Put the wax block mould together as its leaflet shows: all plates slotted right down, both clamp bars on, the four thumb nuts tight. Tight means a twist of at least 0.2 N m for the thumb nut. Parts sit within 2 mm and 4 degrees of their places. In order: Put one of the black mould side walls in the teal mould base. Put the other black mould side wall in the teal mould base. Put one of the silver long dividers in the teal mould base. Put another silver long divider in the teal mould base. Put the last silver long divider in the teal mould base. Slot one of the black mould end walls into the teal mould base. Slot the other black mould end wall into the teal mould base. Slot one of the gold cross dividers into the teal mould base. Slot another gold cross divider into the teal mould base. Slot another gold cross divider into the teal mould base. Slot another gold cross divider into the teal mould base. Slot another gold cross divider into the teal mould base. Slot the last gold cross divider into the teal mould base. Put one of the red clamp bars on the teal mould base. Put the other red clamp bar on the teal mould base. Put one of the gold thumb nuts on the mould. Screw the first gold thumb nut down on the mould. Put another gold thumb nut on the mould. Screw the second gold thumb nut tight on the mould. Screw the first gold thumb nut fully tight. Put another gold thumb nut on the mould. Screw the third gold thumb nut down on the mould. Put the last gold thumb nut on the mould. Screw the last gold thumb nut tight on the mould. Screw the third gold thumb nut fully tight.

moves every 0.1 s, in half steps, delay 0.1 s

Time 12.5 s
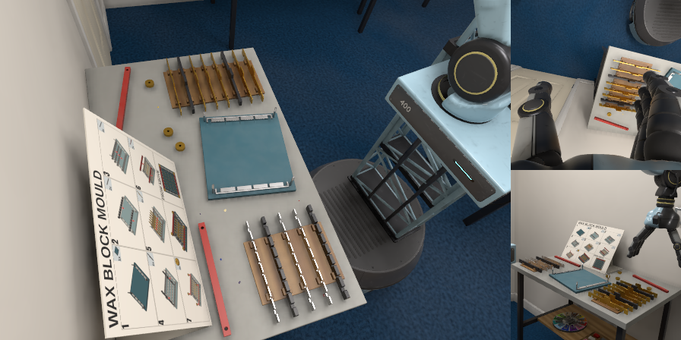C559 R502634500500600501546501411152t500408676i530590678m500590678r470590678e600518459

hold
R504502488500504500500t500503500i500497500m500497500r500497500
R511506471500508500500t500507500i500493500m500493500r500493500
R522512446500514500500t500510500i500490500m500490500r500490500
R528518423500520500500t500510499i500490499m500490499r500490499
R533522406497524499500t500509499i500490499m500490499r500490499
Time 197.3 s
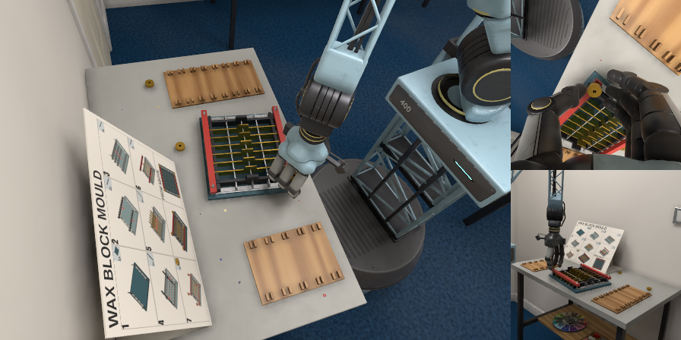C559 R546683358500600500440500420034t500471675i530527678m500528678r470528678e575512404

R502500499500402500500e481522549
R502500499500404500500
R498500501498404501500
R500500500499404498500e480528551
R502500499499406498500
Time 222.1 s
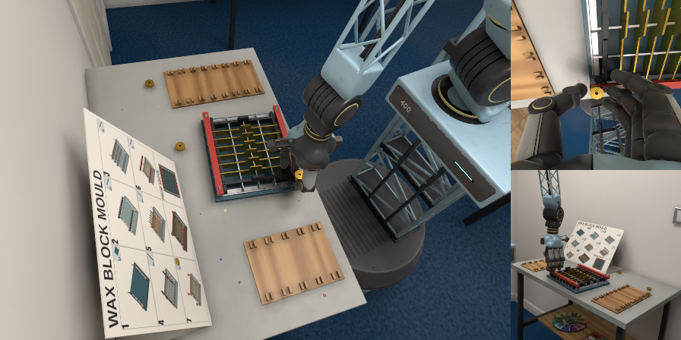C559 R549684359500600501481499598035t500472676i530534678m500530678r470526678e585507381

R498502501498410501500i500497500
R500502500498444501500i500497500m500499500
Ri500497500m500498500
Ri500497500
Ri500497500
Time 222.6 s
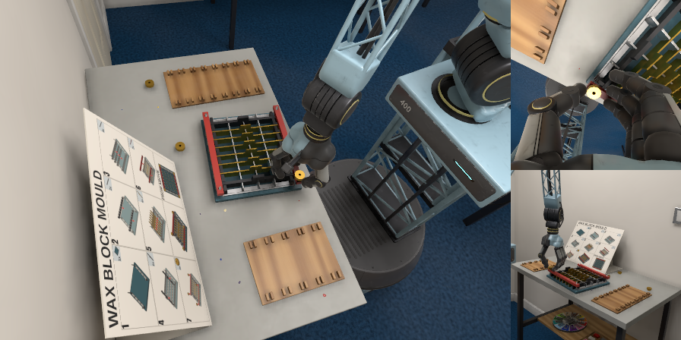C559 R549684359500600500427500569035t500471676i530530678m500529678r470527677e582508387

Rt500502500i500499500r500500501
R508500504t500505500i500497500m500496500r500496500
R513502506i500496500
R511502507t500505500m500496500r500496500
Rt500499500i500496500m500496500r500496500
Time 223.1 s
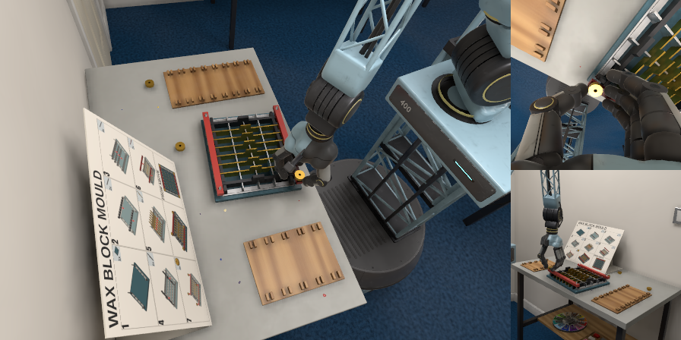C559 R550684360500600500428500569028t500474676i530526678m500525678r470524677e582507387

Ri500496501m500501500r500496501
Ri500496501
Rt500502499i500501500m500499499r500501500
R500500500500506500500t500507498i500500499m500496499r500499499
R500500500500538500500t500512496i500497498m500493498r500497498
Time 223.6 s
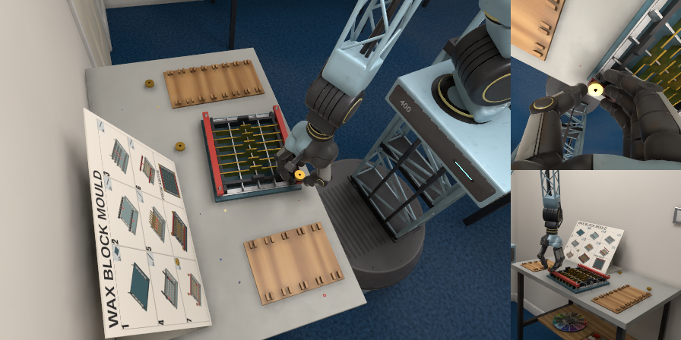C559 R550684360500600500428500570029t500474676i530522678m500526678r470521678e582507387

R502500499500572500500t500515495i500494498m500491498r500494498
R505500502501590497500
R509500508501596497500m500489497e510498473
R513500508501598497500t500511496i500498500m500487497r500498500
R517502507501598497500t500506498i500499500m500488497r500499500
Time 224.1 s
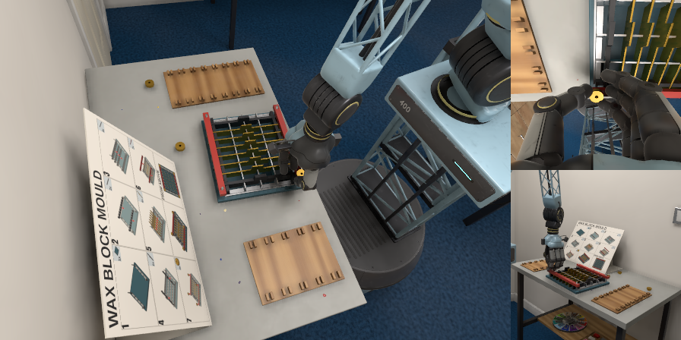C559 R548684360498600500488500599019t500484673i530517676m500526679r470517677e585506381

R517502500501598497500t500502500m500494499
R513502500501590497500t500501501i500501501m500495499r500498500
R512502498499556498500t500500501i500502501m500495499r500499500
R511504494499522498500t500499501m500495499
Rt500498501i500502501m500495499r500501501
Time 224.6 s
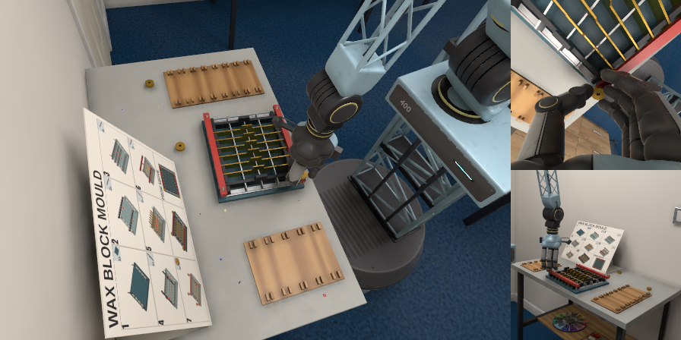C559 R550684361499600500554501584017t500484674i530517677m500524678r470516677e588506374

R507504496t500497501i500502501m500496499r500502501
Rm500497499
Rt500501500i500500499m500499500r500500499
Rt500502499i500499499m500500501r500499499
Ri500500499m500501500r500500499
